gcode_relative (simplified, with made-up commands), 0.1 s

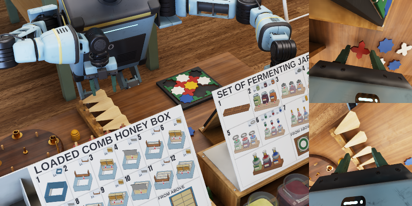R 354 -124 130, 0 0 -100, 14 99 -1, 64. L 592 449 55, 1 -7 -100, -100 -9 0, 59. Base. Camera 1719 -412 1132, -74 26 -62, 37 93 -6

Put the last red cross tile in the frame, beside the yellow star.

T2 G91 G1 X-23.3 Y-5.5 Z0.2 A-0.3 B-0.3 C0.5 S56.5
